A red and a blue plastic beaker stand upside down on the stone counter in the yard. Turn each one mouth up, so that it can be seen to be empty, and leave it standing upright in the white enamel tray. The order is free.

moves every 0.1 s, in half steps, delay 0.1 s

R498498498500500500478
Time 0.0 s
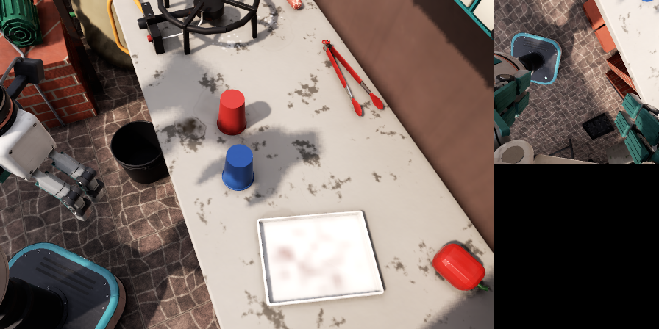C561 R438612301500600500592500460120e333496292

R504498512496496502500
R511500532490490504500
R522502553484484505500
R528506569480478507500
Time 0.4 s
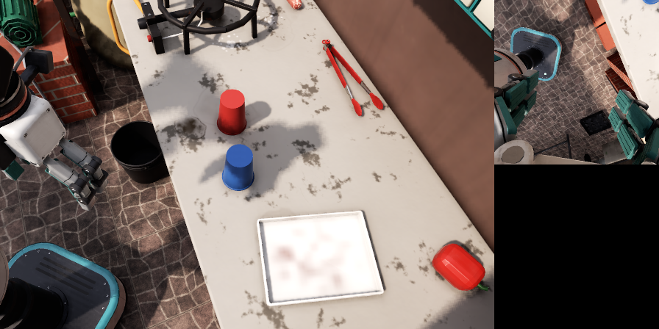C561 R440613306498600494594500465098e336496293

R531510579476476507500
R533512585474476505500
R535516587476476503500
R535520589476476503500
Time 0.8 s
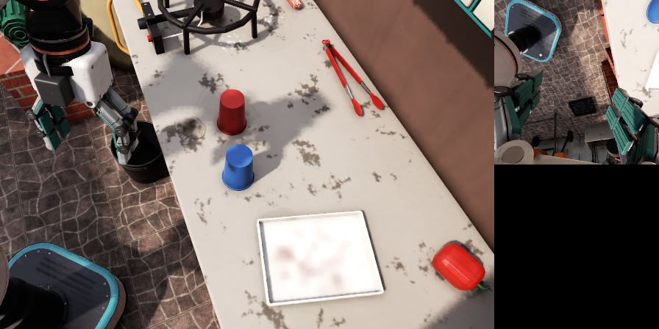C561 R448616324496597475599500483098e353498299

R535526587476478501500
R535530587478478501500
R535532587480478499500
R535534585480480499500
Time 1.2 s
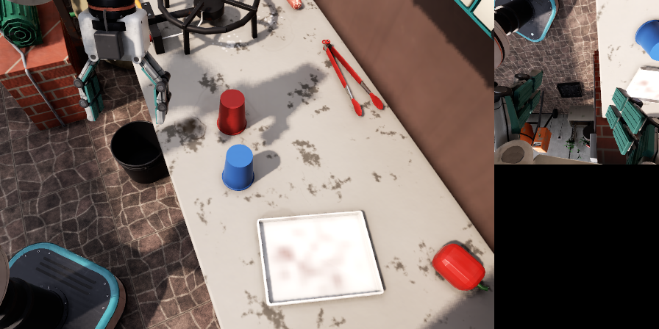C561 R457622344500590457600500500098e370505314

R535538585478480497500
R535542585480480495500
R533544583480480495500
R533544579480480495500
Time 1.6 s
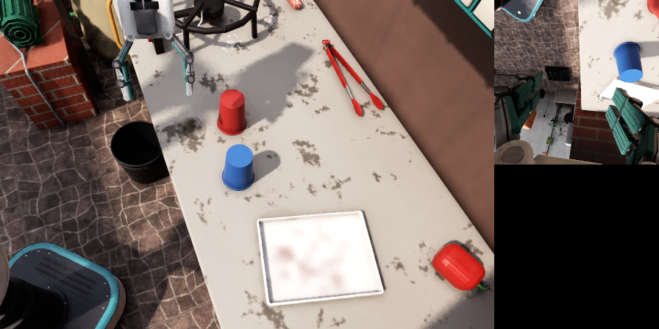C561 R466632363509582443599500515098e383517332

R535548579480480495500
R535552577480480493500
R536554575480480491500
R536556573478478491500
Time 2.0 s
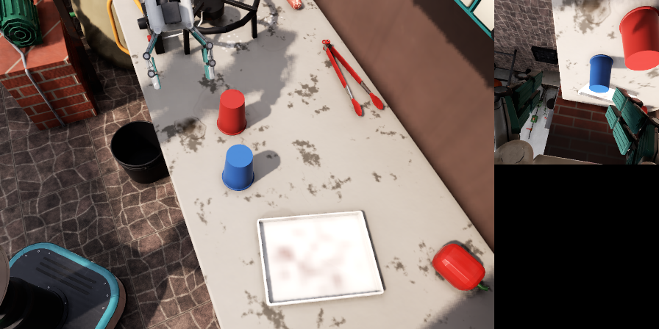C561 R475643380521571433595500530098e391534349

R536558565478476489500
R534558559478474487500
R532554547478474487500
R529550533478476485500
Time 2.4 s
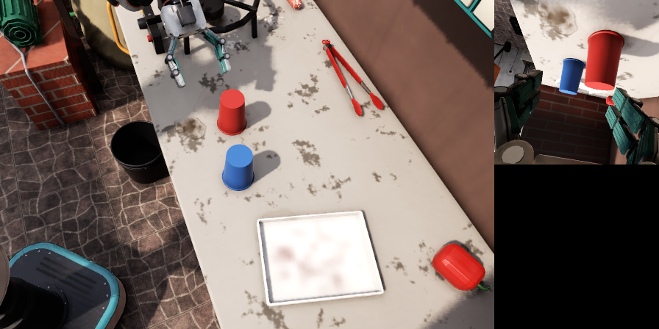C561 R484657394538557427588500547098e396555363

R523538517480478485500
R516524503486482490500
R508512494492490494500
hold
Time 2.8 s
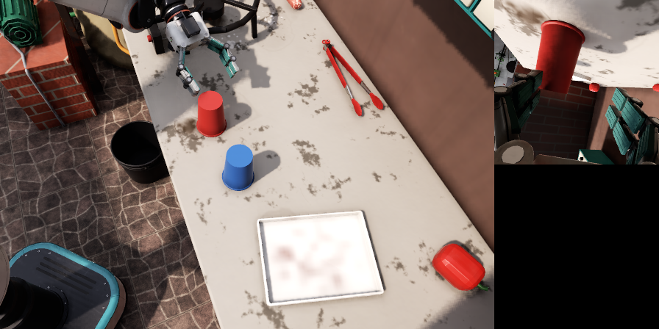C561 R489665397553543427581500559098e397568370

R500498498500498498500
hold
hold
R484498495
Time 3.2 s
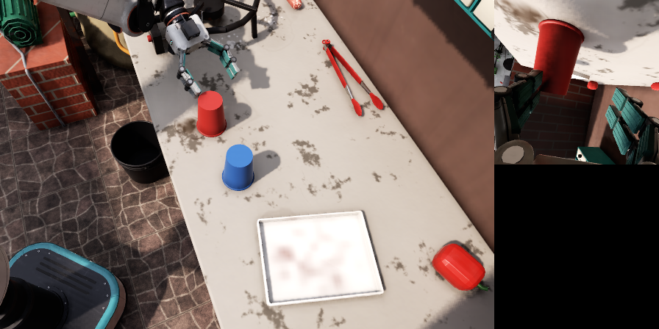C561 R489665397554542427580500560098e397569370

R462500493
R457504481
R467514465
R492522454
